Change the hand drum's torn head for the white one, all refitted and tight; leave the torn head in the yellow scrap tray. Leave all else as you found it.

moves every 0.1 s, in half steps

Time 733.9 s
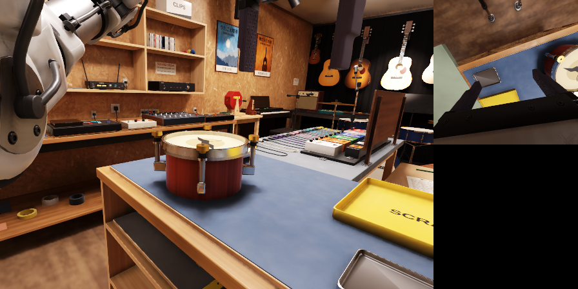C514 R520494319501600500437500578110e449466366

hold
B498502501
B493508503
B487515505
B481522508
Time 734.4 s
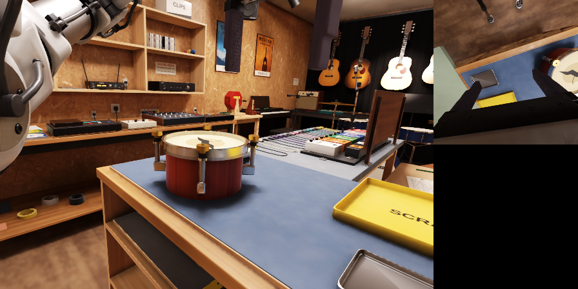C514 R514495321500600500436500577110e444466367

B475528510
B470533512
B467537513
B466538514
B466538514
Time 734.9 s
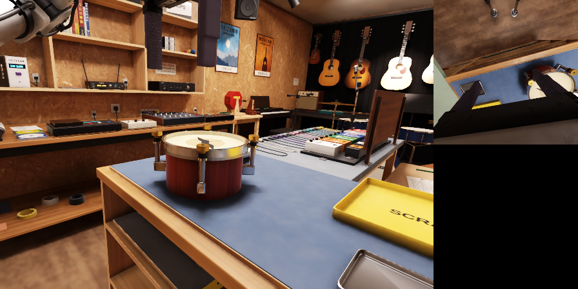C514 R488494329501600500433500574110e415466372

B467537514
B470534513
B474530511
B479524509
B484517506
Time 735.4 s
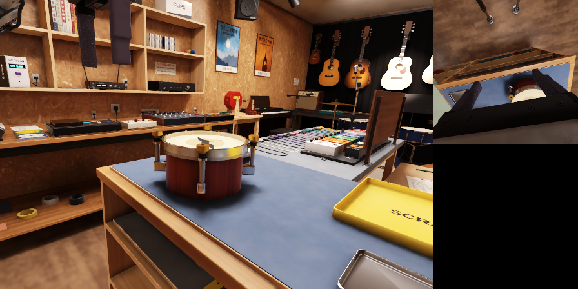C514 R460494337501600500429500571110e386466376

B490510504
hold
hold
hold
hold
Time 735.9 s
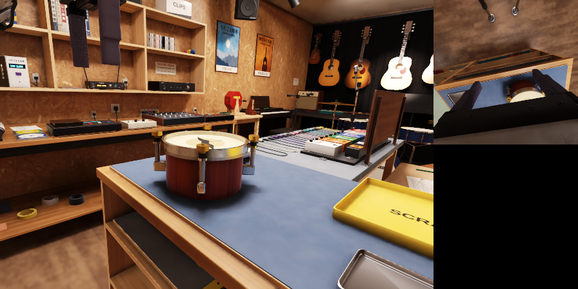C514 R458495337500600500429500571110e382466376

hold
hold
hold
R501506514500524500491
R503512530500550500478e511542521
R508518542500570500500e493526510
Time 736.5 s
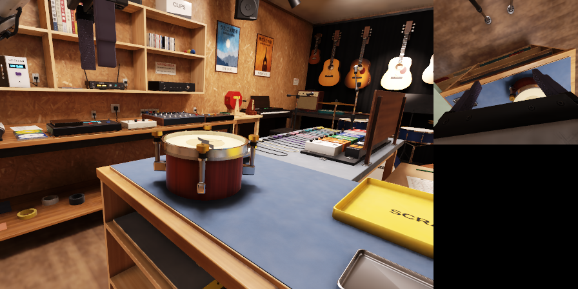C514 R457496340501600500443500582110e383470378

R508520548500580500465e480510501
R505518551500586500500e479508500
R507520552500588500476e482508499
R508522553500588500500e481502497
R507520552500588500486e484508499
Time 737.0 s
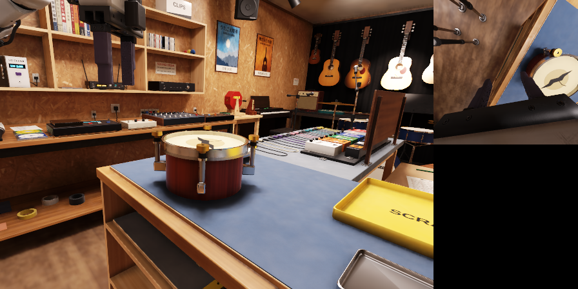C514 R459501353500600500510500599062e378472378

R507520552501588499500e487506499
R507520552501588499494e489506501
R507520552500588500500e489500498
R507520552500588500500e494506500
R507520552501588499500e494506500
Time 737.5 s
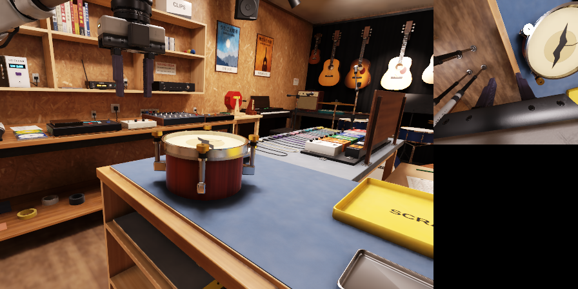C514 R461507368499600500585501553042e375474378

R508520551500588497500e499514504
R507520552501588499500e500508503
R507522552501590499500e503512506
R508520551500588500500e503506503
R508520551500588500500e507514507
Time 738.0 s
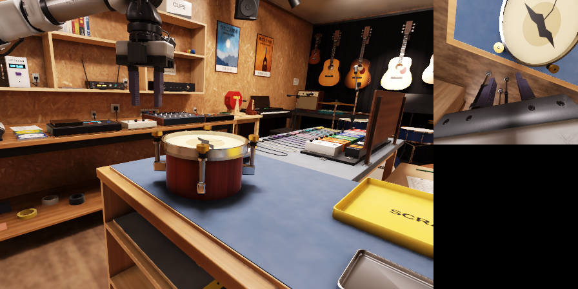C514 R463513382500600499596500473042e376477379

R507520552501588499500e503506503
R507520552501584499500e503506503
R505516542501572499500e506514505
R504512531501556499500e509520508
R502508518500532500500e504512504
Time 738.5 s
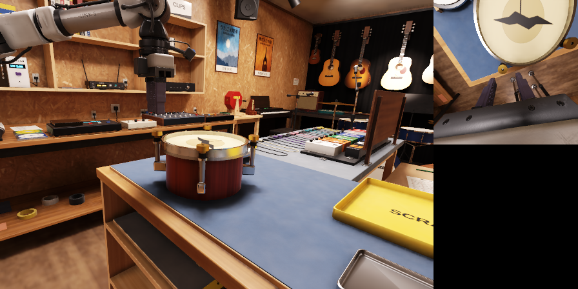C514 R464518394500600500556500417042e378481381

Re501504501
hold
hold
hold
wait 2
R499518501
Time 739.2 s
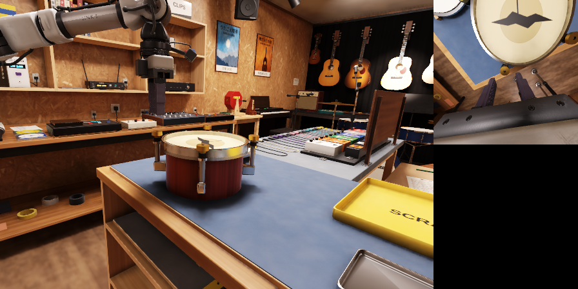C514 R464518395500600500552500415042e378481381

R497536503500496500500
R497548503500494500500
R497548503e490518502
R499542501500498500500
R499532501500498500460
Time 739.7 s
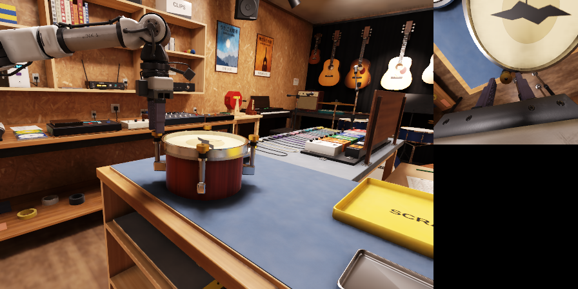C514 R464530396500600500555500417042e376486382

R500518500500498500460
R499506499500500500460
hold
R500498500500500500473
hold
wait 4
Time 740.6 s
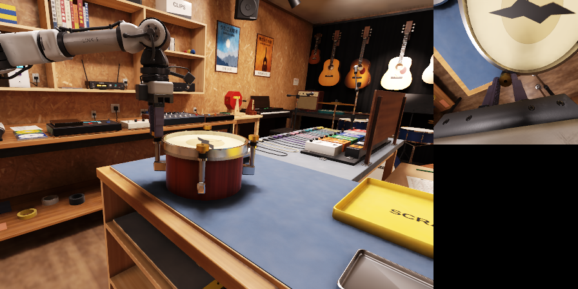C514 R464532396500600500555500417025e376488382

R499498501501452501500
R499498501501402501500e497478494
R499498501501384501500
R499498501501384501500e497468492
R497498503500382500500
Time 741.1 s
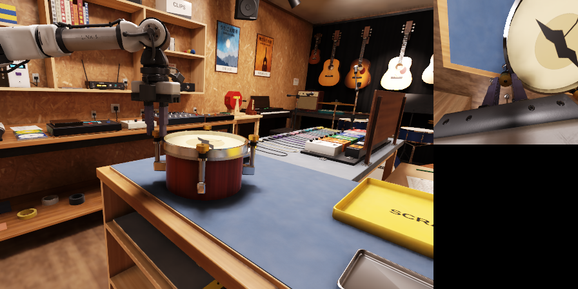C514 R464532396500600500598500480025e375483381

R497498503499382501500e500468492
R497498503500382503500
R496498502500382503500e499466489
R496498502499384501500
R494498500499384501500e500490497
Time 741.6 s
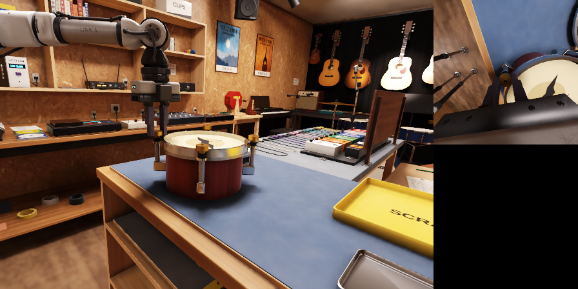C514 R464532396501600500571500570025e375476379

R494498500500382503500
R494498500500382503500e500492497
R496498499499382501500e500504500
R496498499499384501500
R496498499499384501500e500506503
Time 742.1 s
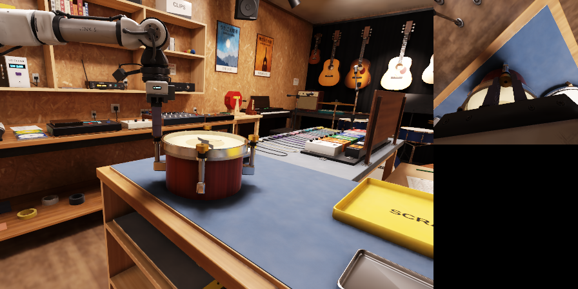C514 R464532396500600501460500592024e375475378

R496498499499382501500
R497498497497382500500e500500500
R497498497497384500500e500502500
R497498497497384500500
R497498497497382500500e499506501
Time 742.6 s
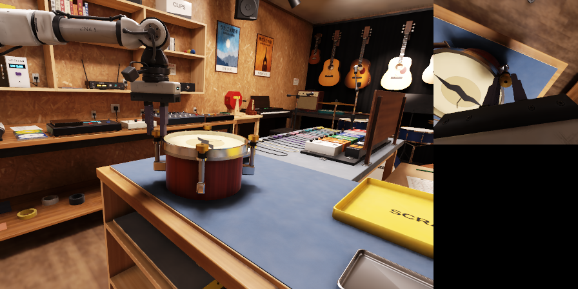C514 R464532396500600500400500507024e375475379

R496498499499382501500
R497498500499384501500e499496499
R497498497499384501500e499504501
R497498497497392500511
R497498497497432500500
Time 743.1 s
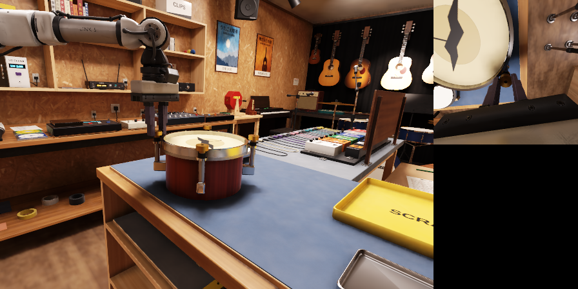C514 R464531396501600501446501416024e375476379

R496498499499474501500
hold
R500500500
hold
hold
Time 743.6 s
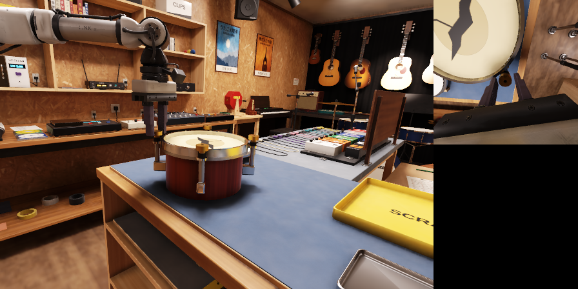C514 R464531396500600500456500410035e375475378

hold
R500500500500548500500
R500500500500598500500e498528509
R500500500500616500500
R500500500501616499500e500528508
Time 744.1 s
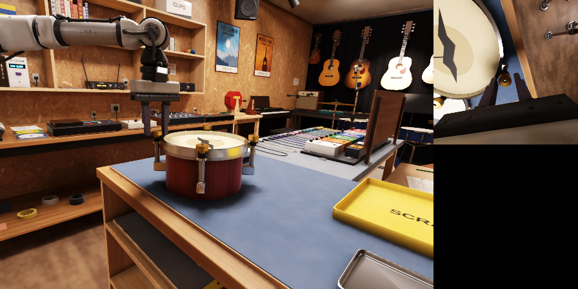C514 R463531396500600500414500449035e375480380

R501500499499616499500
R500500500500616500500e502524507
R500500500500616500500
R501500499501616499500e503522506
R500500500501616499500
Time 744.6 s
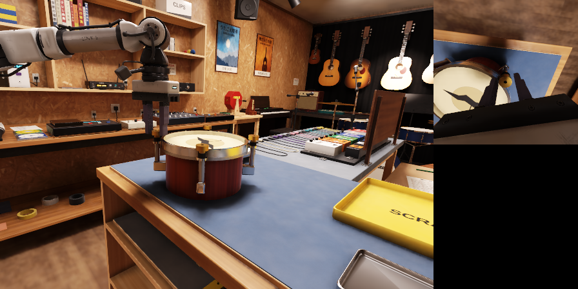C514 R464531396500600500415500552035e375487382

R500500500500616500500e506520505
R500500500501616501500e503510503
R500500500500616500500e500486497
R500500500500616500500e497490497
R500500500501616499500
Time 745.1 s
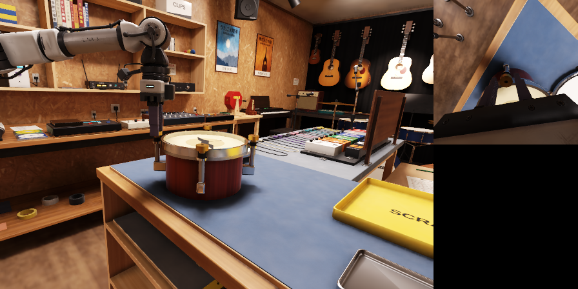C514 R464531396500600500507500600035e376488382

R500500500501616499500e500514503
R500500500500616500500e497486497
R500500500500616500500e500486497
R500500500500616500500
R500500500500616500500e500514503
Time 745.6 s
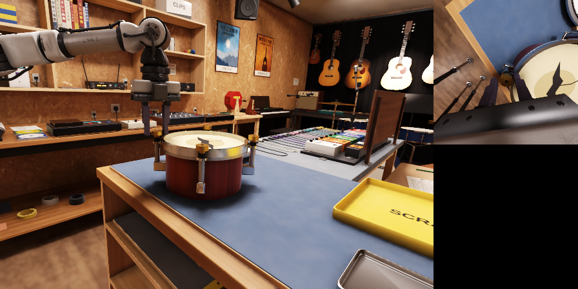C514 R464531396500600500592500540035e376490383

R500500500501616499500e493486496
R500500500501616499500e493486496
R500500500500616500500
R500500500500616500500e504518504
R500500500500608500465
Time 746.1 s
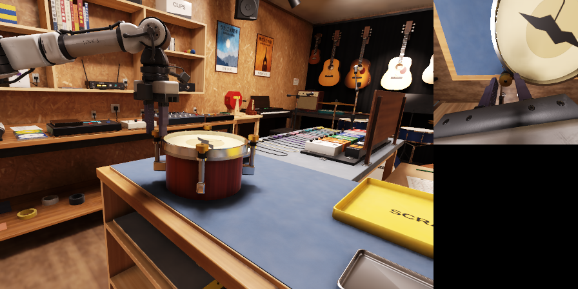C514 R464531396500600500578500437035e376490383

R500498500500568500500
R500502500500524500500
R500502500500504500500
hold
hold
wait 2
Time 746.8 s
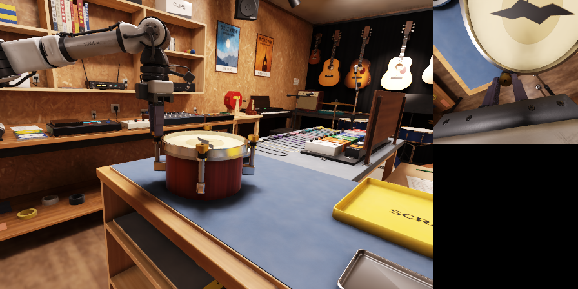C514 R464531396500600500555500417026e377492383

R500500500500450500500e497486497
R500500500500400500500
R500500500500382500500e494476495
R499500501500380500500
R499500501500380500500e497476494
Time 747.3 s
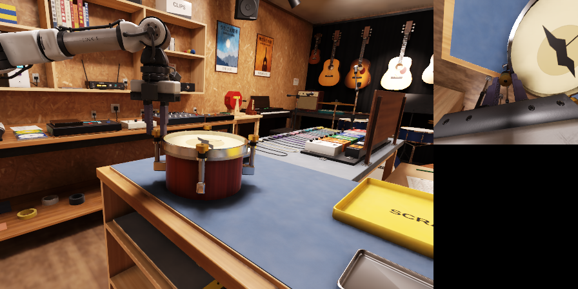C514 R464531396500600500600500494026e376488382

R497500500499380501500
R497500500499380501500e495474493
R497500500499380501500
R497500500499380501500e497472492
R497500500499380501500e497466489
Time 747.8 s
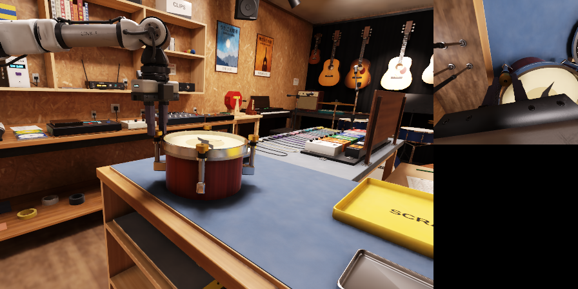C514 R464531396501600500549500587026e375481381

R496500499499380501500
R496500499499380501500e499466489
R496500499497380503500e500488497
R496500499497380503500
R496500499497380500500
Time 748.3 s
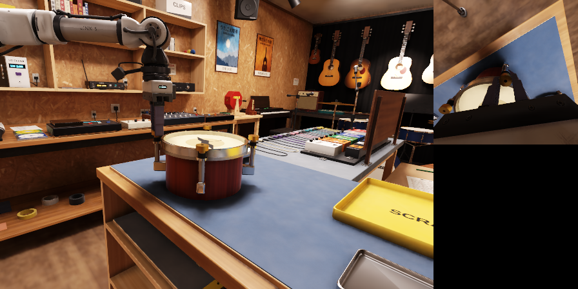C514 R464531396500600501452500588026e375475379

R494500497497380500500e497506500
R494500497497380500500
R497500497497380500500e499504501
R497500497497380500500e500506503
R497500497497382500500
